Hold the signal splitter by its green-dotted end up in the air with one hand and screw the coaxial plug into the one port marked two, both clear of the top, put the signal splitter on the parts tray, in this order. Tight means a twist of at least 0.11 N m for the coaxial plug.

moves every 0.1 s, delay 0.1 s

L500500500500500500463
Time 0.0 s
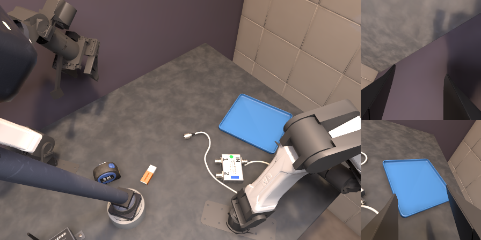C552 R574666373460535585572455552075 L426656413524588540405513529075

R492502498498494496500 L507501501500502500500
R481505495494485490500 L519503504500504501500
R469508492490473482500 L535506504499508503500
R460511489487463475500 L550509503499513503500
R457512486486456470500 L561512499499516504500
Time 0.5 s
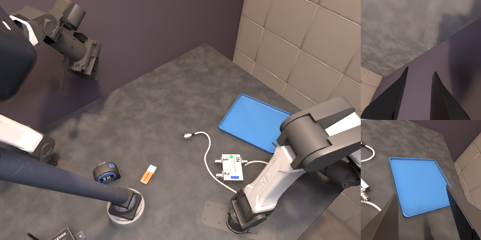C552 R568667373451544575555449566075 L434658412525590535408511538038

R459514484487454467500 L567514495499518504500
R464515482489452465500 L571516491498520505500
R469515480491452463500 L574519488498521506500
R476516481494451461500 L576522483498523507500
R483518483497452459500 L575526478499524507500
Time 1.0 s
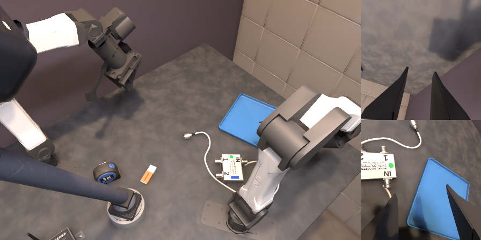C552 R553670370443573538487447584075 L461664408526594523422507562038

R489519487499454460500 L569528474499524508500
R494520490502456461500 L562529472499523509500
R497520494504458461500 L551526475499520508500
R499520497506459462500 L538521479500515507500
R500520501507460462500 L522514486500510505500
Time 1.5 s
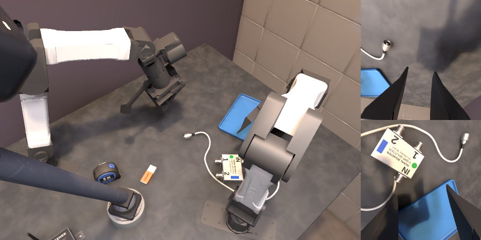C552 R546675367462591515431461561075 L484674398524596514440503580038

R501520506509460461500 L510507493
R500519508511461463500
R498517510512464467500
R497514508511471474500
R496510505507480483500
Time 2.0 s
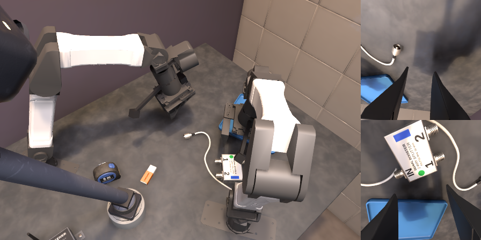C552 R540682366495599515401493510075 L488676396522597513445502583038

R498506503505489491500
hold
R501501502
hold
hold
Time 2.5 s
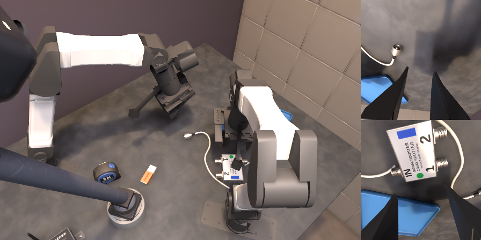C552 R539683366500598518400500500075 L488676396522597513445502583038

R502505505500501499500
R501514510500503498500
R501524513499504498500
R500531514499504498500
R500532514500504499500
R501529513501503499500
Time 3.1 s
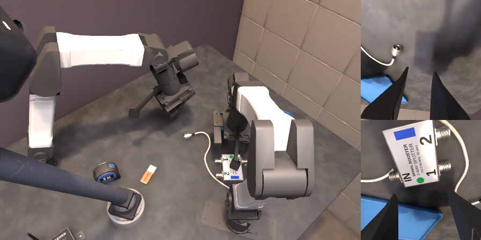C552 R539689367501599514400501502075 L488676396522597513445502583038

R501523510502502499500
R501517506501501499500
R501511504
R501506503
hold
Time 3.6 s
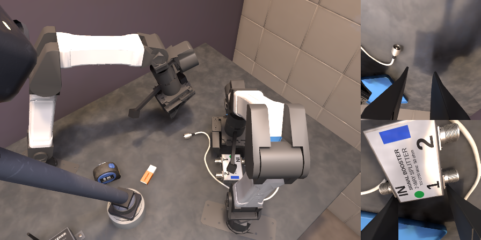C552 R539697369502599512400502503075 L488676396522597513445502583038

hold
R501502503501501499460
R501502503501501499460
R502502503501501499460
R504502502501500498490
R503502502501500498490
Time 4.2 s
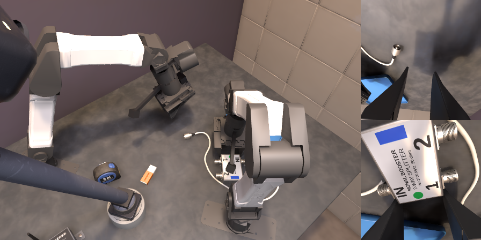C552 R539697369501599512400500504059 L488676396522597513445502583038

R503502502501500498490
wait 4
R503493498499501499500
R502485495497503500500
R497474498498508503500
R491467502499515509500
R486467512501527516500
R483470524503539523500
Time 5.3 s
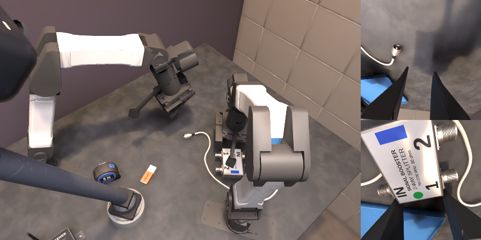C552 R539690371499599514401498510059 L488676396522597513445502583038

R483472538506549529500
R485473550508556534500
R489473557508558536500
R493472562509557538500
R497472564508555540500 L498501500
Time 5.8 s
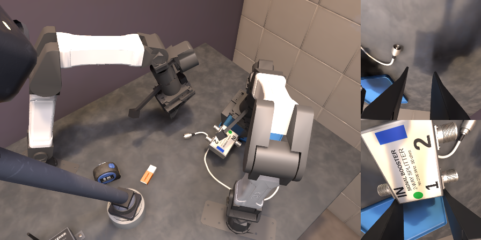C552 R537681386480594529432465565059 L488676396522597513445502583038

R501472564508553541500
R505474562507550542500 L499500498500501502500
R508476560507547543500 L501500496500503503500
R512478557506544543500 L510503490500506505500
R514480554506540543500 L520507483500510506500
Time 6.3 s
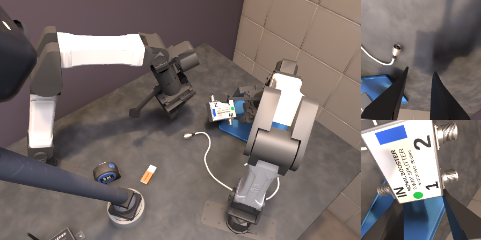C552 R541677404467581549498447585059 L490676395522597512446501584038

R517481550505536541500 L530516477500513506500
R518483544505532538500 L534523475500514506500
R514488532504523530500 L528523480500511504500
R508493519503514520500 L520518488501507502500
R503494511 L510510495
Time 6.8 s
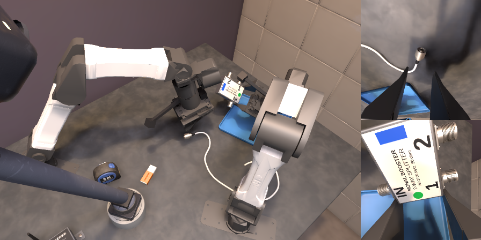C552 R547676416462569562545455577059 L501682387519598509457500591038

L505505500501502500500
hold
R497492504504500504500
R497492504
hold
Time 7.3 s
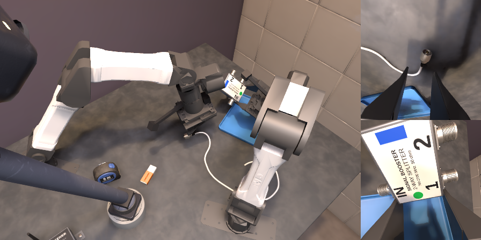C552 R548677417461567564550458575059 L502683386518598509459499591038

L502502502501502499500
L503507505501504498500
L504514508502507496500
L503522508501508496500
L504527507501507496500
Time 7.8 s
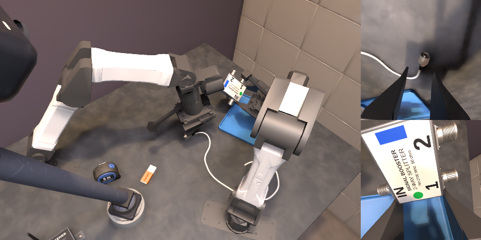C552 R548677417461566564551458575059 L501687387518598509462499592038

L507527505500505497500
L509524503500503497500
L509520502500502498500
L505516500499501499500
hold
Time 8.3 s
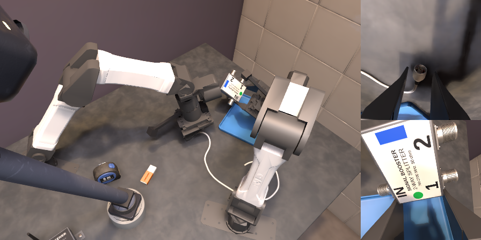C552 R548677417461566564551458575059 L502695388519598508465499594038

hold
hold
hold
L502503500500501500500
hold
hold
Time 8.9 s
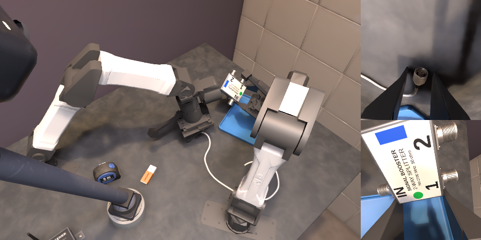C552 R548677417461566564551458575059 L502697388519598508465499594038

L501501501500501500462
hold
hold
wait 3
L496493500500500501500
L492483500499499503500
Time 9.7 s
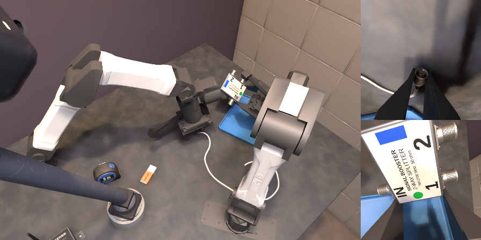C552 R548677417461566564551458575059 L502697388519598508465499594019

L490469503500496503500
L490455508501490501500
L493443519503483497500
R497492503 L496435532505475493500
R493492501503498503500 L500428544506468488500
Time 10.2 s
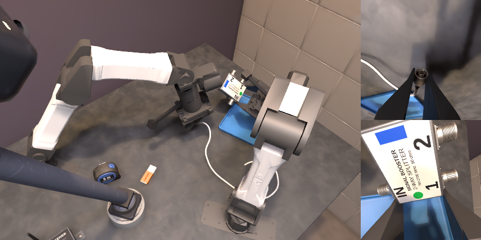C552 R548677417461566564551458575059 L502681393522597512455500589019

R488493497502497502500 L504427552506464484500
R480495490500494501500 L508435553506462482500
R470497482498492500500 L512446552505463480500
R460500475495489499500 L519456553505463477500
R453503471494487498500 L526463554506464474500
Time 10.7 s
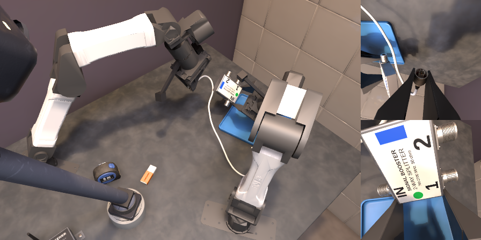C552 R541676414457567560546458579059 L506658412536588531424508565019

R451503473494487498500 L529469551507467473500
R454503477494487498500 L529475544507472474500
R458501483495488498500 L522485526506479480500
R464500488496489498500 L515493509504487486500
R473499493498492499500 L507498499503493492500
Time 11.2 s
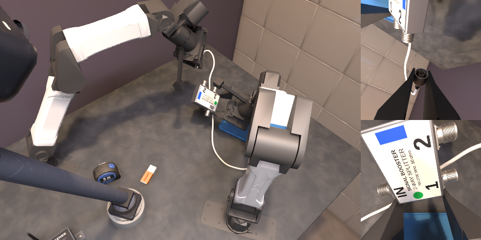C552 R525678406451572549532463587059 L512652424543578546412523542019

R483497497500494499500 L503500495501497496500
R491496500501497500500 L502498497
hold
R498495502
hold
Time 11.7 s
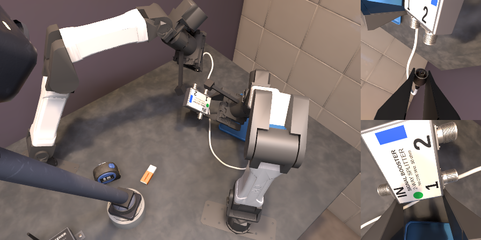C552 R520678404450574544526464590059 L512654422543577548412525540019

L503495502
L503498499502498497500
L503502495502497497500
L503506492501495496500
L503507491501494495500
L502505494502493494500
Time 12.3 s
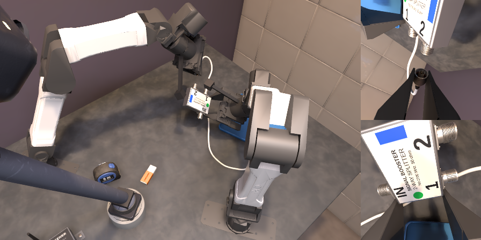C552 R520678404450574544526464590059 L511657419542577548411524538019

L503503496502494494500
L504501498502494494500
L505499499
L505498500
L504496500502496495500
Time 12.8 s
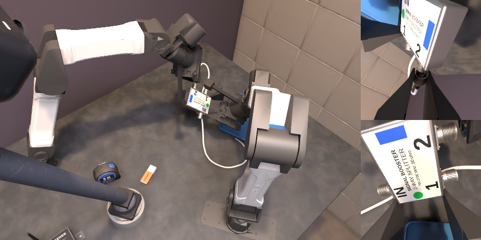C552 R520678404450574544526464590059 L511660416541577550410526534019

hold
L504495502
hold
hold
L504495502
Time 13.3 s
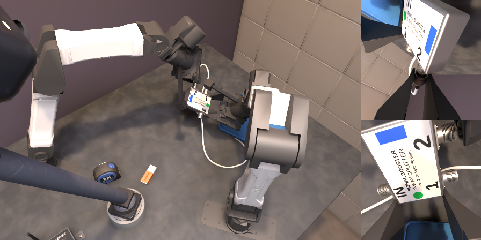C552 R520678404450574544526464590059 L511660416541576551410527533019

L503496501
L503496500501499498500
L503496499
L502496499501500498500
L502496498
L501497498
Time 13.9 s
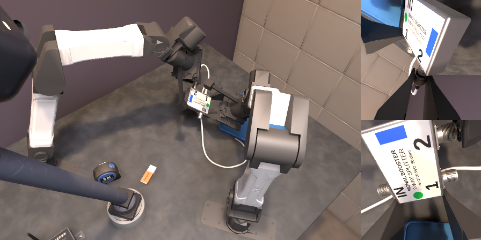C552 R520678404450574544526464590059 L511661415541576550410527533019

L502498497501500498500
L502498497501500499500
L502498497
L503497498
L503497498500500498500
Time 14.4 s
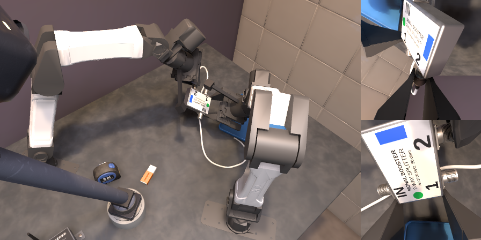C552 R520678404450575544526464590059 L510661414541576551410526534019

hold
hold
L513490497499507488500
L523485496497513477500
L527479494495519466500
L529473492495524457500
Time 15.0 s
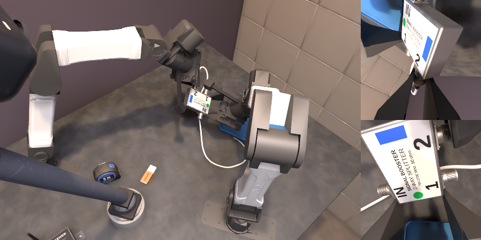C552 R520678404450575544525464590059 L510662414544575549411530534019

L527469491495525453500
L524465490495524451500
L520462490496524450500
L516459490496525449500
L512459490497525449500
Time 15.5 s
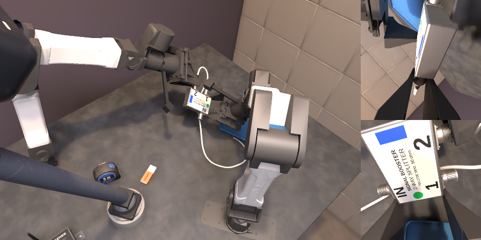C552 R520678404450575544525464590059 L512662413578554531438565543019

L508459489497525449500
L504461489498525450500
L499464488498524452500
L496470489499521458500
L495477492499518464500
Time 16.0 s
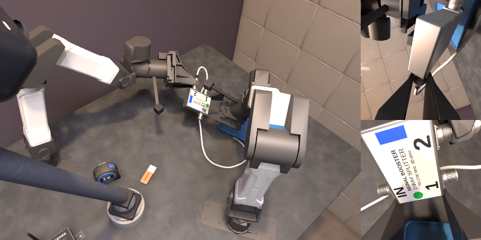C552 R520678404450575544525464590059 L513661413599510507488590541019

L496483496500513474500
L498489501500509483500
L500493503501506491500
L501496504501503496500
L500497503501501499500
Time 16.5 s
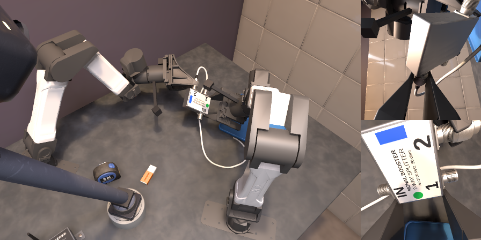C552 R520678404450575544525463590059 L513660414599488496512592536019

L500498502
hold
hold
L499498501502500499523
L498497501
L492495499503501498500
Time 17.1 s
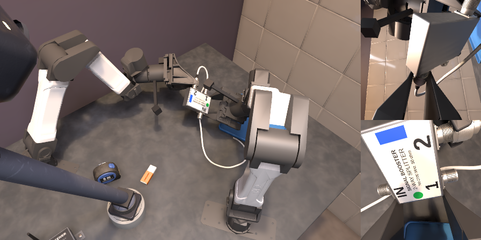C552 R520678404450575544525464590059 L513660415599488496513592536041

L486492498505501497500
R498495500502498501500 L476492499508500498500
R498496500503496498500 L469491501512498500500
R499494501506490493500 L467487504516494505500
R499491503510483486500 L468483505519491510500
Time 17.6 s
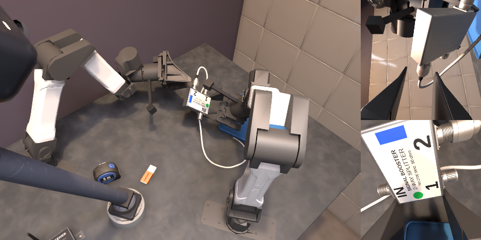C552 R520678404451575544524464590059 L506658415599488497512591541042

R500485508515475479500 L471479505521489514500
R500481511519468472500 L474479504523488517500
R501478514521464468500 L478482502524488519500
R501476515522462467500 L481485500525489519500
R503478515521463467500 L486492501526489520500
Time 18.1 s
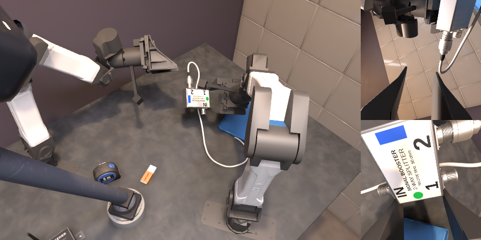C552 R520671409458578546487445582059 L496642415600495507499575567042

R504479514519464467500 L491498503526490520500
R505481515519464467500 L496505504528491521500
R506481516519464465500 L500510505530491522500
R507481518518464465500 L505515506531492523500
R508481519518464464500 L509520507532493524500
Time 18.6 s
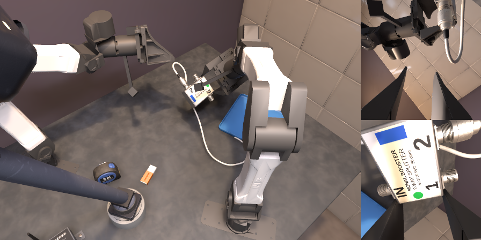C552 R520662417469580552435442550059 L495636414598507517482547587042

R508482520517465464500 L513523507532494523500
R508484521517465463500 L516525507531495522500
R507485521516467464500 L518525506526497517500
R507486522516468464500 L520523506521498512500
R507486523515471466500 L519521505514498506500
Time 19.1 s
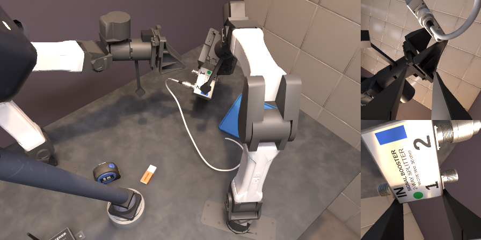C552 R520655425479578559405469507059 L502641413595521524473511596042

R505485524515474469500 L517518504508499501500
R502487521512481477500 L513511504505499498500
R499488517510488486500 L508506504502499498500
hold
R499492511
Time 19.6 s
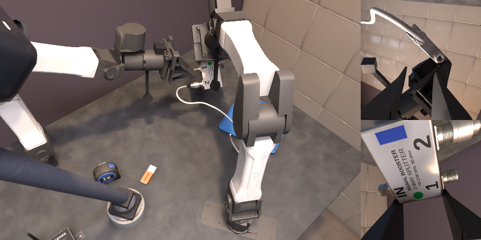C552 R520651430485576564402498479059 L507649414594524526473503596042

hold
R500494509504499499500
hold
hold
hold
